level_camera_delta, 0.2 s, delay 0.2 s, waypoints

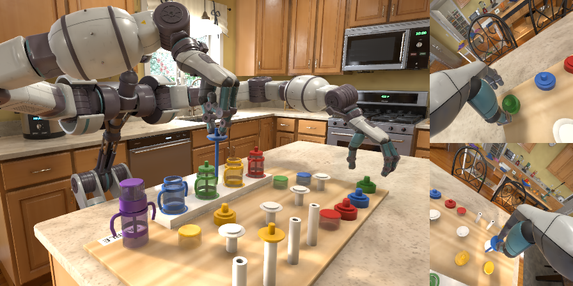R 5 97 635, 1 100 -2, 74 -2 -67, 0, tips 21 43 153, 25 69 155, 9 55 79. L 509 279 916, -1 100 0, -74 0 67, 80, tips 21 -8 154, 34 -108 155, 9 -108 155. Base. Camera 373, 0 21 98, 100 0 0

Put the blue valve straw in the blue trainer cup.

R422506555503500501501t502513496i502486495m500500500 L500500500500500500501t500500500i500500500m500500500 B499500500
